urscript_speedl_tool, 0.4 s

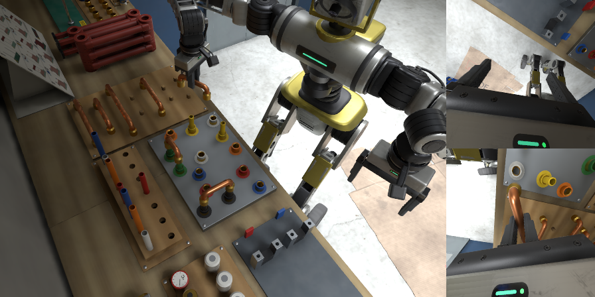R -64 732 790, 0 100 0, -53 0 -85, 14. L 357 639 361, 0 100 0, -75 0 66, 110. Base. Camera 1682, 3 81 59, 100 -4 0

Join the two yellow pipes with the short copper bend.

speedl(in_tool([0.170, 0.118, -0.011, 0.00, 0.01, -0.64]), a=5) # right
rq_move(254) # right
speedl(in_tool([0.000, 0.000, 0.000, 0.00, 0.00, 0.00]), a=5) # left
rq_move(0) # left
set_base([0.000, 0.000, 0.000])
